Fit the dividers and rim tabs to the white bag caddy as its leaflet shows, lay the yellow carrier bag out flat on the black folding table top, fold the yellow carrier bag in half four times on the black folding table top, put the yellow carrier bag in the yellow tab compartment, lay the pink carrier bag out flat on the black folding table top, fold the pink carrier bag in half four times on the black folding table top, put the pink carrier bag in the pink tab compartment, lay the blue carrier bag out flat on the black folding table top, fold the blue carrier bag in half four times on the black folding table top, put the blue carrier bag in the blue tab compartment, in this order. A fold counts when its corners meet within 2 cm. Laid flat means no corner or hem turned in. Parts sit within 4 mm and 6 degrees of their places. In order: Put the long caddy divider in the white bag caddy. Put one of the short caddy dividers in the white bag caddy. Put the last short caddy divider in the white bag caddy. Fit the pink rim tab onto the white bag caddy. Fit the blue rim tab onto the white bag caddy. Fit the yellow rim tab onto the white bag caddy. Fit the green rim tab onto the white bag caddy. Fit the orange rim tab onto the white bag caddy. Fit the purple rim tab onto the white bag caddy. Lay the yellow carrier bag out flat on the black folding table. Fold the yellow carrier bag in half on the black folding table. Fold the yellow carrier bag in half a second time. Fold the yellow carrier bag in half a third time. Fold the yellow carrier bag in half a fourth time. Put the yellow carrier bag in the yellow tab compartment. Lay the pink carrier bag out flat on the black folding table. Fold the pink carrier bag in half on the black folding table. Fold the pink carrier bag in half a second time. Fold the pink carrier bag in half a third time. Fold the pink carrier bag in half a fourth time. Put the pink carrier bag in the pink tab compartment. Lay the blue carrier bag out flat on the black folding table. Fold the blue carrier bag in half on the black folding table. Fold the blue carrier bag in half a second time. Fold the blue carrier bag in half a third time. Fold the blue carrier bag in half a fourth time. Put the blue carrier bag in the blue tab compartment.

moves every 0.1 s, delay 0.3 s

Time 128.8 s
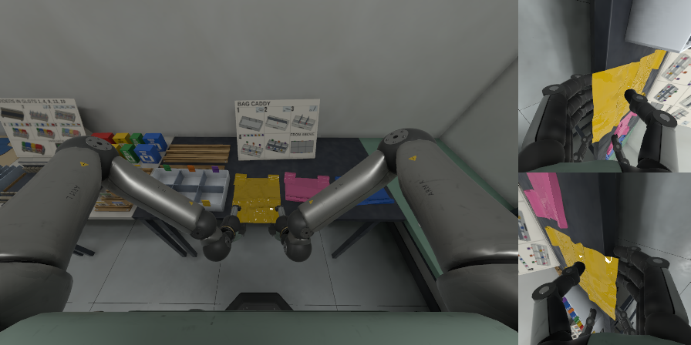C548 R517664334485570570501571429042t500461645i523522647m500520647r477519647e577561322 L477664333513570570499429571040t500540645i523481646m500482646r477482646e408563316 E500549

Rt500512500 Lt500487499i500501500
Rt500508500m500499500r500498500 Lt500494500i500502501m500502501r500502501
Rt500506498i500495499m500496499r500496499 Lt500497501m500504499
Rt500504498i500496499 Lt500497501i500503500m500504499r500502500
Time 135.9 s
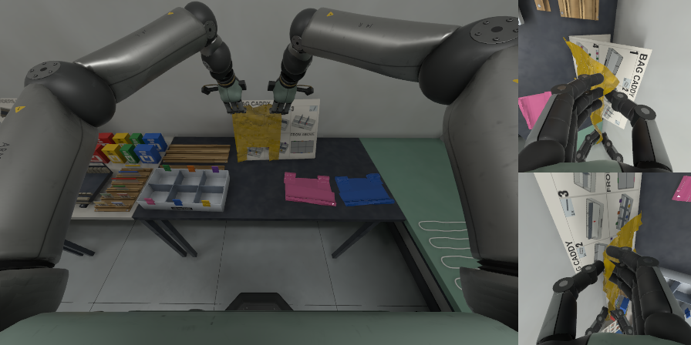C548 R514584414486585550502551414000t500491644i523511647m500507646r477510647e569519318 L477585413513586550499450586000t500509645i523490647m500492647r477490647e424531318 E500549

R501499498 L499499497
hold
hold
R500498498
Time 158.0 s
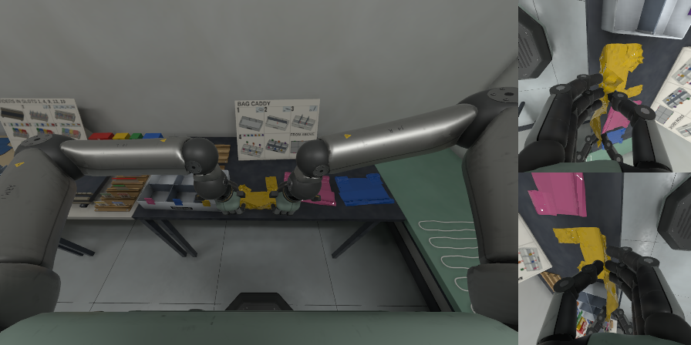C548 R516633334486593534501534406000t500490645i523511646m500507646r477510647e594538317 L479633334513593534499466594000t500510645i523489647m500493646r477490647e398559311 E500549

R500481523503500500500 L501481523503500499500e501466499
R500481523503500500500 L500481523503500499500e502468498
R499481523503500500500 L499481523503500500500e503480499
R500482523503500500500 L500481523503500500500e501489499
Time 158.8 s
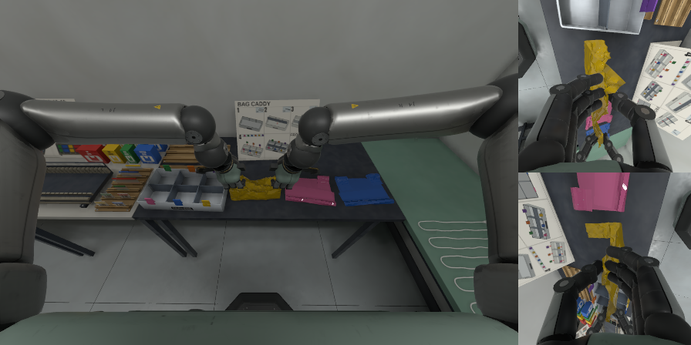C548 R516619354486590541501541409000t500490645i523511646m500507646r477510647e595532315 L478619353513590541499459591000t500510645i523489647m500493646r477490647e399538311 E500549

R500482523503500500500 L500482522503500500500
R500482524503500500500 L500481523502500500500
R500481523503500500500e494491500 L500481524502500500500
R500481523 L500482523503500500500
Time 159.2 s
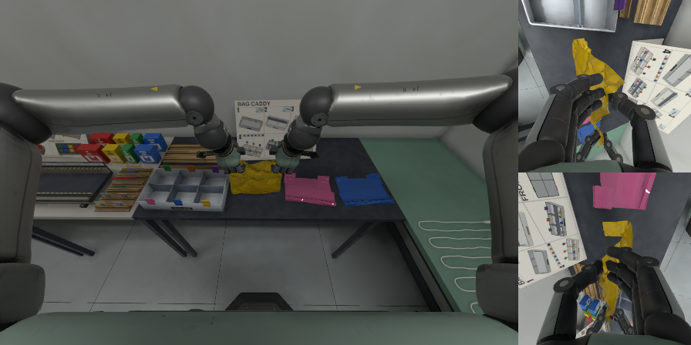C548 R516611364486588544501545411000t500490645i523511646m500507646r477510647e594529314 L478612364513588545499455589000t500510645i523489647m500493646r477490647e400535311 E500549

R500481522502500500500 L500481522503499500500
R500480521503500500500 L500479521502499500500
R501477519 L500477519502500500500
R501475517 L500476516e508488500
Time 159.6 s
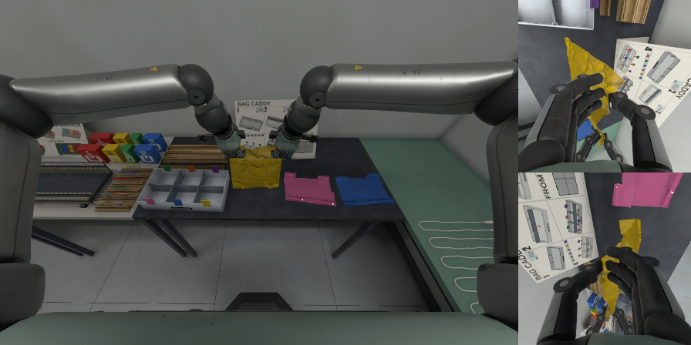C548 R515604374485587547502548412000t500490645i523511646m500507646r477510647e592525314 L478605373513587547499452588000t500510645i523489647m500493646r477490647e402532311 E500549

R500473515 L501474514
R499473512 L500473513
R500476510 L500476510
R500481508 L500480507
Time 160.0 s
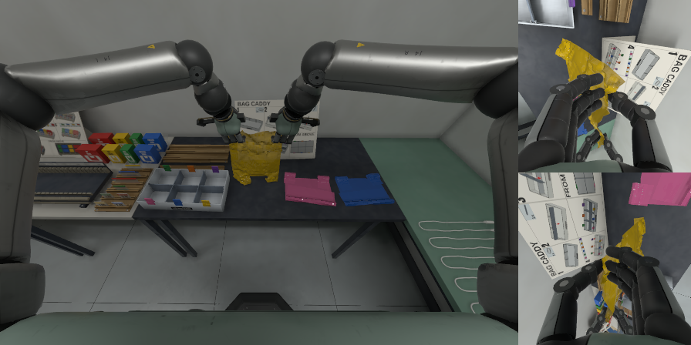C548 R515593384485586549501550413000t500490645i523511646m500507646r477510647e590522314 L478594384513586550499450587000t500510645i523489647m500493646r477490647e405527311 E500549

R500489504 L500489504
hold
hold
hold
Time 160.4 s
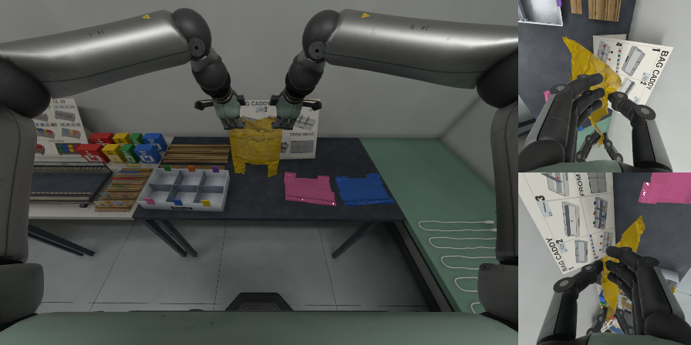C548 R515583389485586549501550413000t500490645i523511646m500507646r477510647e587518313 L478584389513586550499450586000t500510645i523489647m500493646r477490647e408523311 E500549

hold
hold
hold
hold
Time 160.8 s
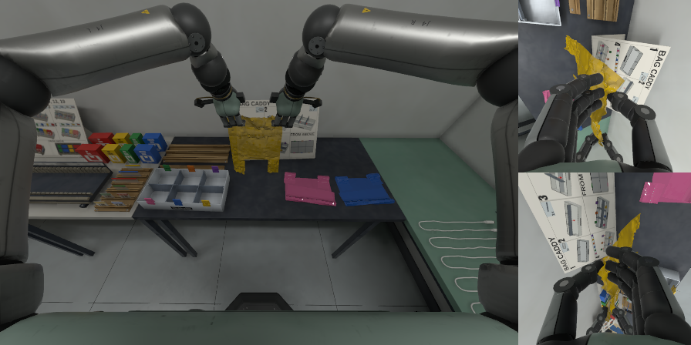C548 R515583390485586550501550414000t500490645i523511646m500507646r477510647e587517313 L478583389513586550499450586000t500510645i523489647m500493646r477490647e408522311 E500549

hold
hold
hold
hold
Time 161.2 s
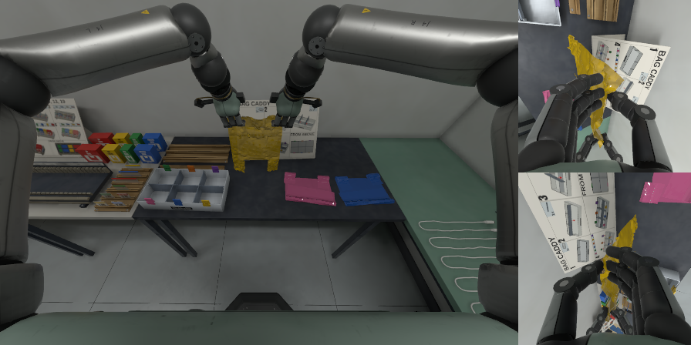C548 R515583390485586550501550414000t500490645i523511646m500507646r477510647e587517313 L478583389513586550499450586000t500510645i523489647m500493646r477490647e408522311 E500549

hold
hold
hold
hold
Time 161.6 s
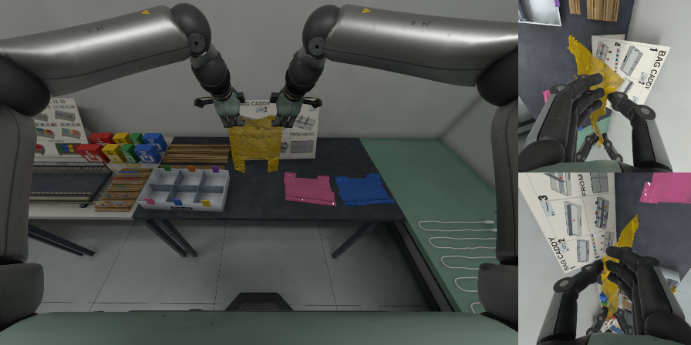C548 R515583390485586550501550414000t500490645i523511646m500507646r477510647e587517313 L478583389513586550499450586000t500510645i523489647m500493646r477490647e408522311 E500549

hold
hold
hold
hold
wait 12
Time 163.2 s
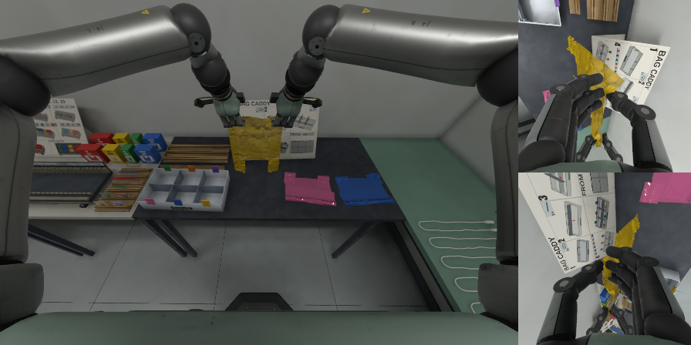C548 R515583390485586550501550414000t500490645i523511646m500507646r477510647e587517313 L478583389513586550499450586000t500510645i523489647m500493646r477490647e408522311 E500549

hold
hold
hold
hold
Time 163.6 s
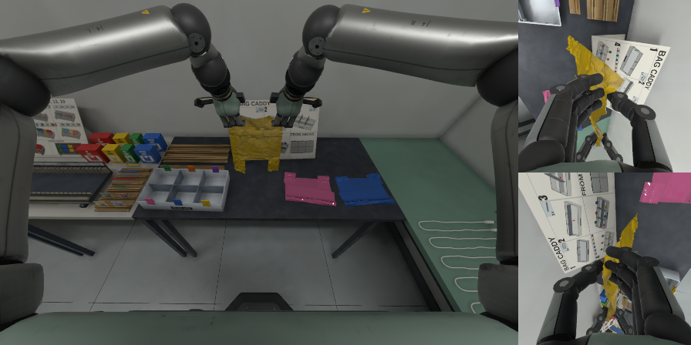C548 R515583390485586550501550414000t500490645i523511646m500507646r477510647e587517313 L478583389513586550499450586000t500510645i523489647m500493646r477490647e408522311 E500549

hold
hold
hold
hold
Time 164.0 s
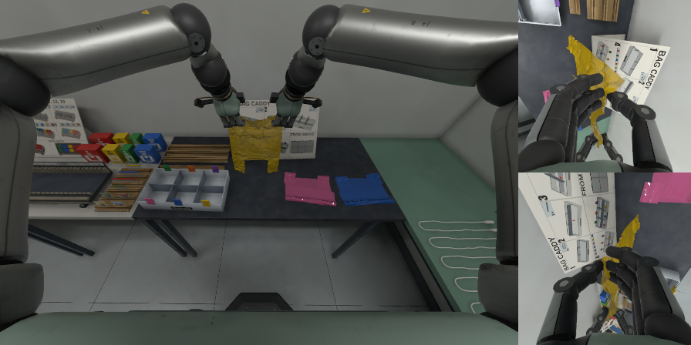C548 R515583390485586550501550414000t500490645i523511646m500507646r477510647e587517313 L478583389513586550499450586000t500510645i523489647m500493646r477490647e408522311 E500549

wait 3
R500500498 L500501497
R500508493 L500508493
R500516487 L500516487
R500521483 L500521483
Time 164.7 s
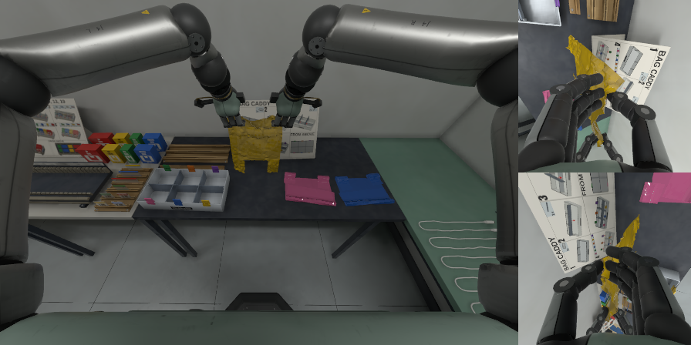C548 R515583390485586550501550414000t500490645i523511646m500507646r477510647e587517313 L478583389513586550499450586000t500510645i523489647m500493646r477490647e408522311 E500549

R500523482e506508501 L500523482
R500524480 L500523480499500500500
R500522479499500500500 L501523479
R500522478 L500522478499500500500
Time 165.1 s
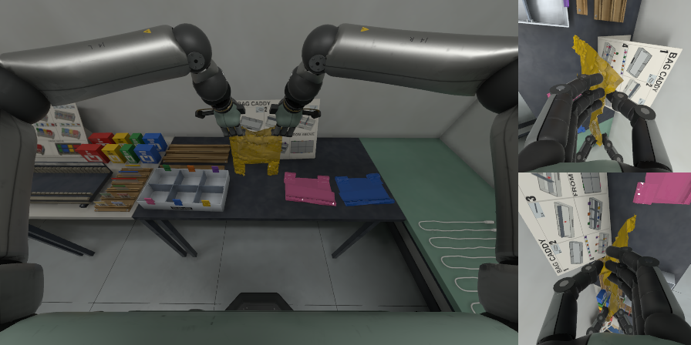C548 R515590384485586550501550414000t500490645i523511646m500507646r477510647e589520313 L478591384513586550499450586000t500510645i523489647m500493646r477490647e405525311 E500549

R501522478498500500500 L500522478498500500500
R500522478 L500521478
R500522478498500500500 L500521478498500500500
R500521478497500500500 L500521478496500500500e499507501
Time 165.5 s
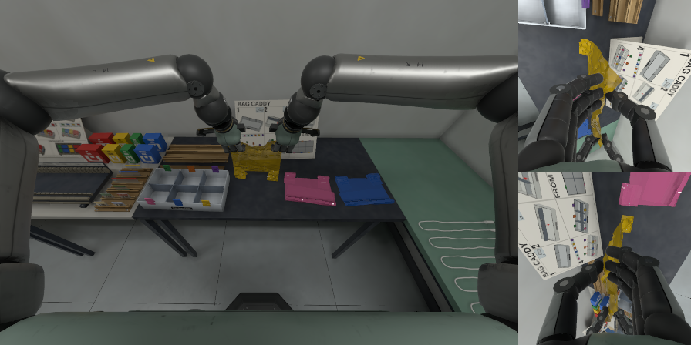C548 R515601376485586549501549413000t500490645i523511646m500507646r477510647e592524314 L478601375513586549498451587000t500510645i523489647m500493646r477490647e402530311 E500549

R500520477495500500500 L500521477495500500500
R500520478494500500500 L500520477494500500500
R500520477493500500500 L500521477493500500500
R500519477492500500500e500507502 L500519478493500500500
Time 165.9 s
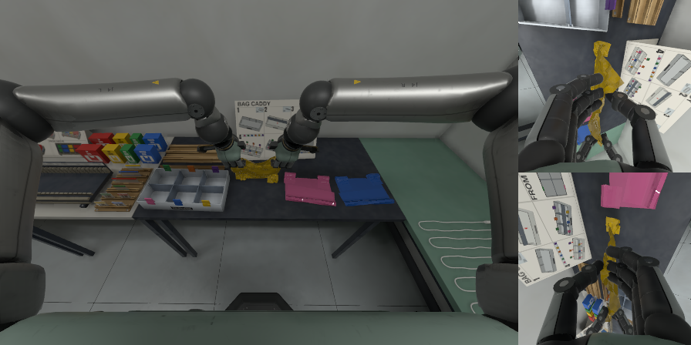C548 R515611366486588545501546411000t500490645i523511646m500507646r477510647e594528314 L478611366513588545498455589000t500510645i523489647m500493646r477490647e400534311 E500549

R500519476492500500500e499507502 L500519477492501500500
R500519476492500500500e500508502 L500518476491501500500
R500518477490500500500 L500518476490500500500
R500515479491500500500 L501515479491500500500
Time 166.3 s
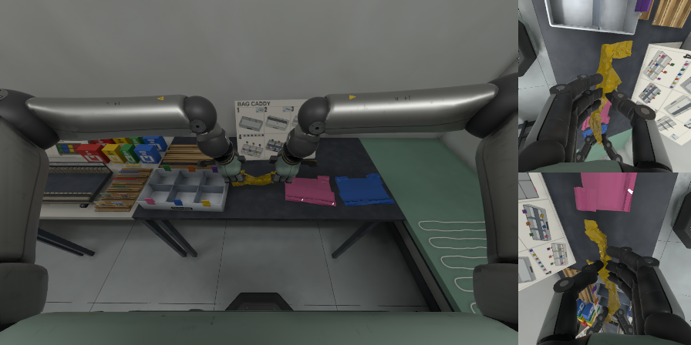C548 R516619358486592537501537407000t500490645i523511646m500507646r477510647e594532315 L478620357513592537498463593000t500510645i523489647m500493646r477490647e400538311 E500549

R500511483493500500500 L501511484493500500500
R500506490 L500506490496500500500
hold
hold
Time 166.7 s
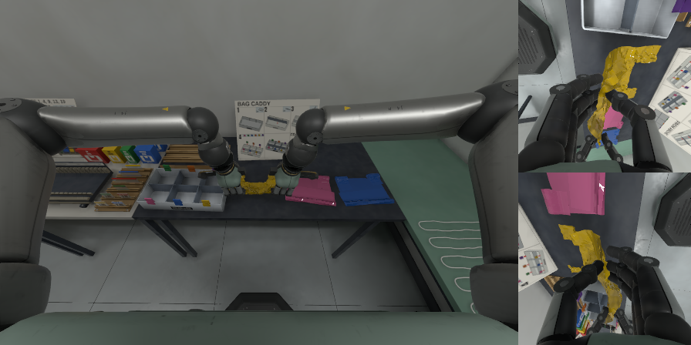C548 R516628347486596523501524403000t500490645i523511646m500507646r477510647e594535316 L479628346514596523499477597000t500510645i523489647m500494646r477490647e400542312 E500549

hold
hold
hold
L500499500
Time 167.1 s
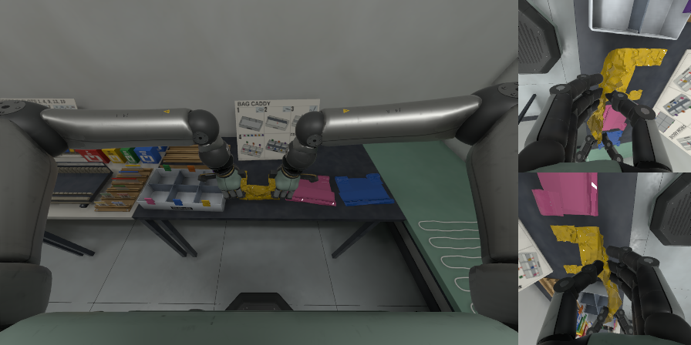C548 R516629346486597521501522402000t500490645i523511646m500507646r477510647e594536316 L479629345514597520499479598000t500510645i523489647m500494646r477490647e400543312 E500549

hold
hold
hold
hold
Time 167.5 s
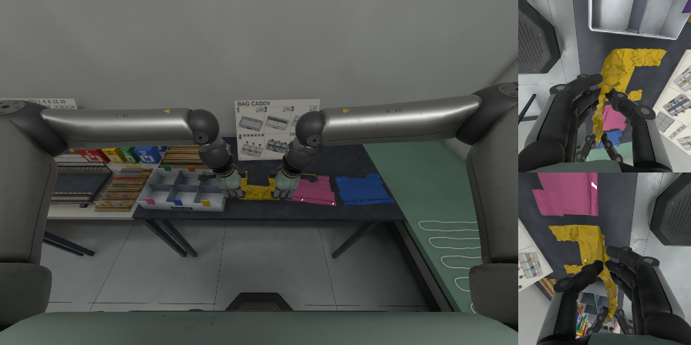C548 R516629346486597521501522402000t500490645i523511646m500507646r477510647e594536316 L478629345514597521499479598000t500510645i523489647m500494646r477490647e400543312 E500549

hold
hold
hold
hold
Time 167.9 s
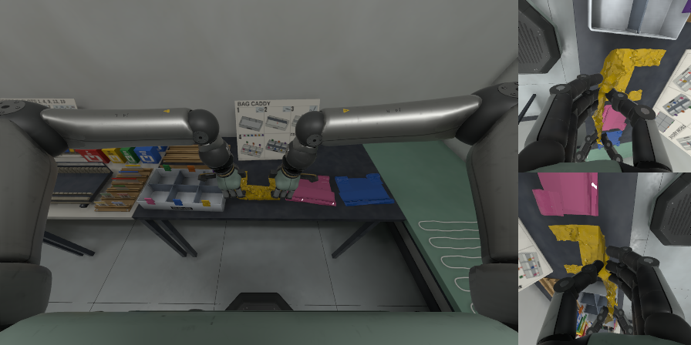C548 R516629346486597521501522402000t500490645i523511646m500507646r477510647e594536316 L478629345514597521499479598000t500510645i523489647m500494646r477490647e400543312 E500549

hold
hold
hold
hold
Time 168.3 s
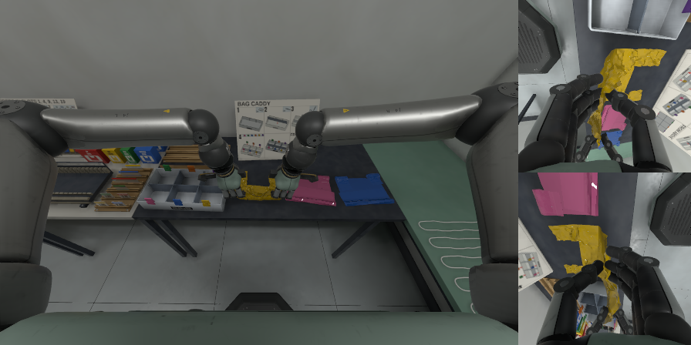C548 R516629346486597521501522402000t500490645i523511646m500507646r477510647e594536316 L478629345514597521499479598000t500510645i523489647m500494646r477490647e400543312 E500549

hold
hold
hold
hold
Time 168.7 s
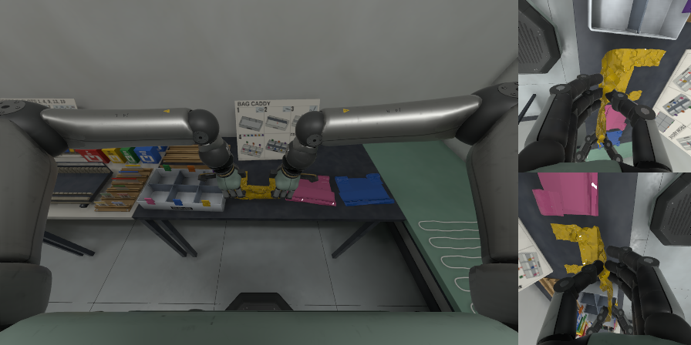C548 R516629346486597521501522402000t500490645i523511646m500507646r477510647e594536316 L478629345514597521499479598000t500510645i523489647m500494646r477490647e400543312 E500549

hold
hold
hold
hold
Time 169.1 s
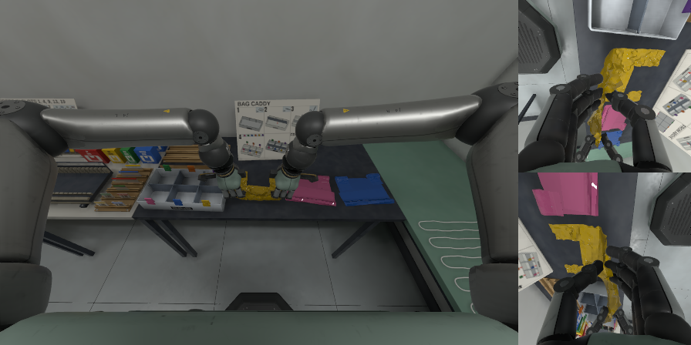C548 R516629346486597521501522402000t500490645i523511646m500507646r477510647e594536316 L478629345514597521499479598000t500510645i523489647m500494646r477490647e400543312 E500549

hold
hold
hold
hold
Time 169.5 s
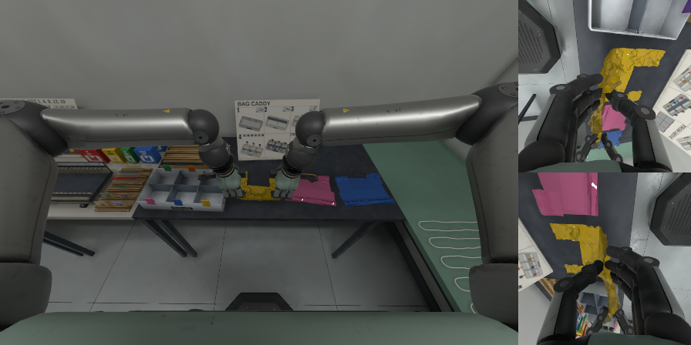C548 R516629346486597521501522402000t500490645i523511646m500507646r477510647e594536316 L478629345514597521499479598000t500510645i523489647m500494646r477490647e400543312 E500549

hold
hold
hold
hold
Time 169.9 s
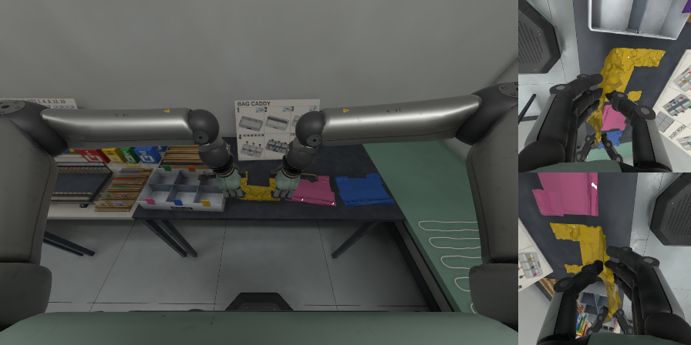C548 R516629346486597521501522402000t500490645i523511646m500507646r477510647e594536316 L478629345514597521499479598000t500510645i523489647m500494646r477490647e400543312 E500549

hold
hold
hold
hold
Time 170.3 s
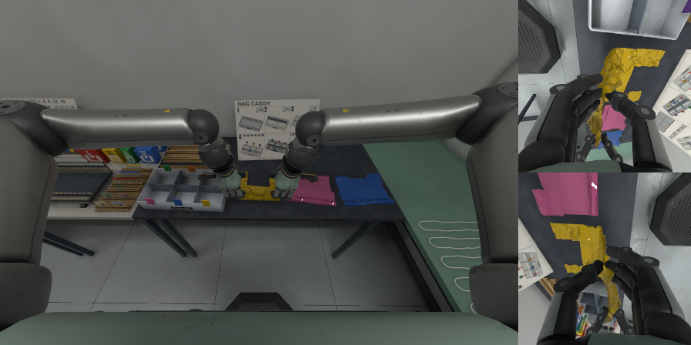C548 R516629346486597521501522402000t500490645i523511646m500507646r477510647e594536316 L478629345514597521499479598000t500510645i523489647m500494646r477490647e400543312 E500549

hold
hold
hold
hold
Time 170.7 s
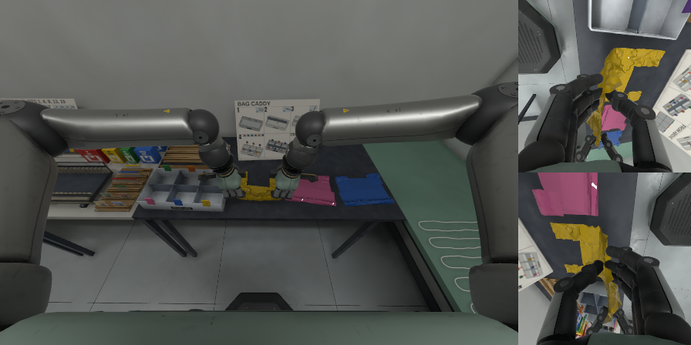C548 R516629346486597521501522402000t500490645i523511646m500507646r477510647e594536316 L478629345514597521499479598000t500510645i523489647m500494646r477490647e400543312 E500549

hold
hold
hold
hold
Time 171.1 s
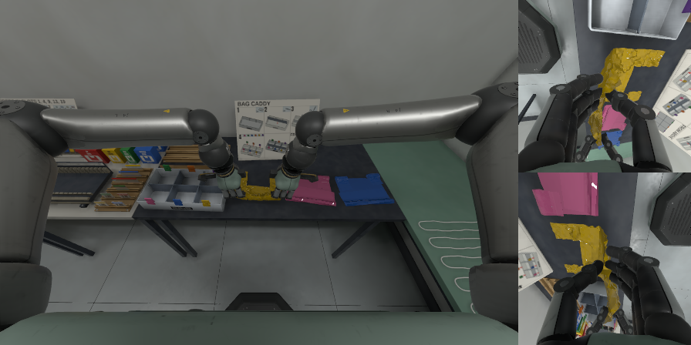C548 R516629346486597521501522402000t500490645i523511646m500507646r477510647e594536316 L478629345514597521499479598000t500510645i523489647m500494646r477490647e400543312 E500549

hold
hold
hold
hold
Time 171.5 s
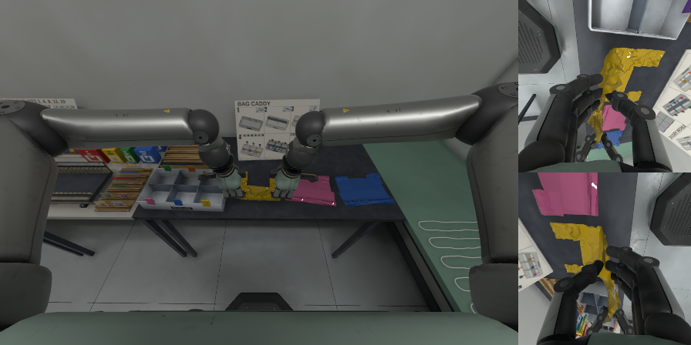C548 R516629346486597521501522402000t500490645i523511646m500507646r477510647e594536316 L478629345514597521499479598000t500510645i523489647m500494646r477490647e400543312 E500549

hold
hold
hold
hold
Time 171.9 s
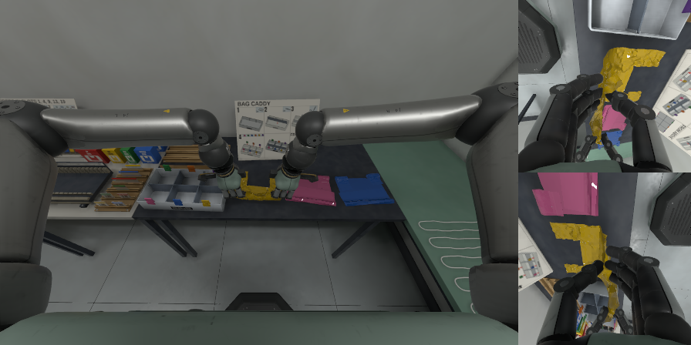C548 R516629346486597521501522402000t500490645i523511646m500507646r477510647e594536316 L478629345514597521499479598000t500510645i523489647m500494646r477490647e400543312 E500549

hold
hold
hold
hold
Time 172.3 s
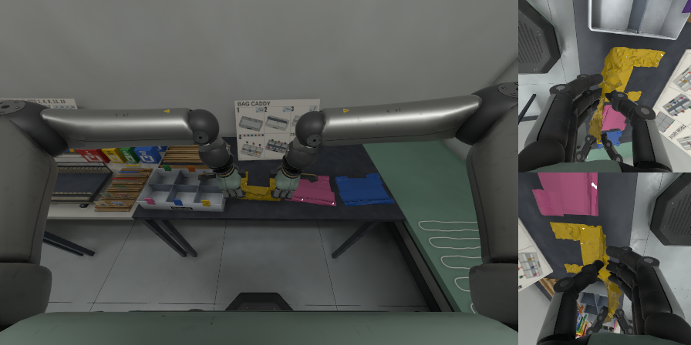C548 R516629346486597521501522402000t500490645i523511646m500507646r477510647e594536316 L478629345514597521499479598000t500510645i523489647m500494646r477490647e400543312 E500549

hold
hold
hold
hold
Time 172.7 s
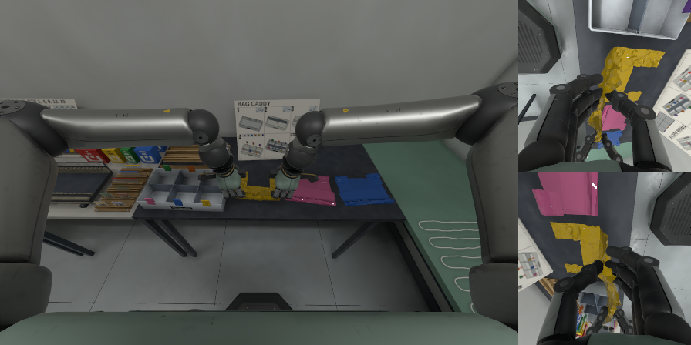C548 R516629346486597521501522402000t500490645i523511646m500507646r477510647e594536316 L478629345514597521499479598000t500510645i523489647m500494646r477490647e400543312 E500549

hold
hold
hold
hold
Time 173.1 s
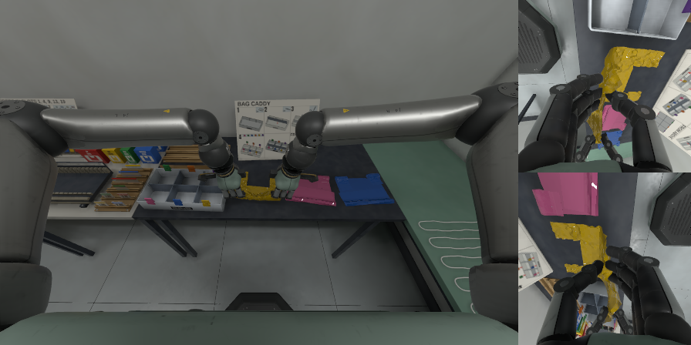C548 R516629346486597521501522402000t500490645i523511646m500507646r477510647e594536316 L478629345514597521499479598000t500510645i523489647m500494646r477490647e400543312 E500549

hold
hold
hold
hold
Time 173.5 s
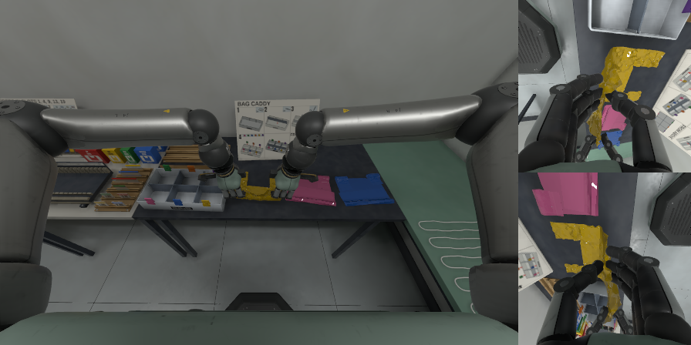C548 R516629346486597521501522402000t500490645i523511646m500507646r477510647e594536316 L478629345514597521499479598000t500510645i523489647m500494646r477490647e400543312 E500549

hold
hold
hold
hold
